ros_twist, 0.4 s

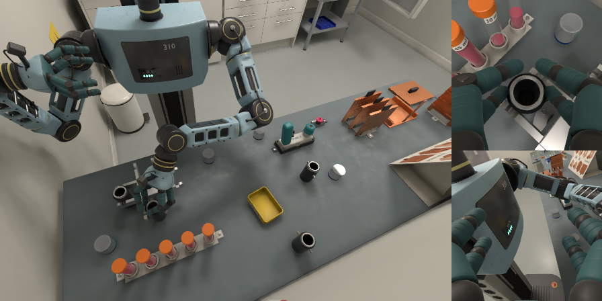R 225 -175 1187, -18 97 -16, 95 13 -29, 85, tips 19 -51 131, 19 51 131, -19 51 131, -19 -51 131. L 514 -102 919, 54 -46 -71, -65 -76 0, 11, tips 19 17 128, 19 -11 126, -19 -29 131, -19 29 131. Base. Camera 770 40 1541, -54 16 -82, 23 97 4

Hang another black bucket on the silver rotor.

right_twist: {linear: {x: 0.000, y: 0.000, z: 0.000}, angular: {x: 0.00, y: 0.00, z: 0.00}}
right_gripper: {position: 0.085}
right_thumb: {thumb_x: 0.000, thumb_y: 0.000, thumb_z: 0.000}
right_index: {index_x: 0.000, index_y: 0.000, index_z: 0.000}
right_middle: {middle_x: 0.000, middle_y: 0.000, middle_z: 0.000}
right_ring: {ring_x: 0.000, ring_y: 0.000, ring_z: 0.000}
left_twist: {linear: {x: 0.001, y: -0.001, z: 0.001}, angular: {x: 0.00, y: 0.00, z: 0.00}}
left_gripper: {position: 0.011}
left_thumb: {thumb_x: 0.000, thumb_y: 0.000, thumb_z: 0.000}
left_index: {index_x: 0.000, index_y: 0.000, index_z: 0.000}
left_middle: {middle_x: 0.000, middle_y: 0.000, middle_z: 0.000}
left_ring: {ring_x: 0.000, ring_y: 0.000, ring_z: 0.000}
cmd_vel: {linear: {x: 0.000, y: 0.000}, angular: {z: 0.000}}
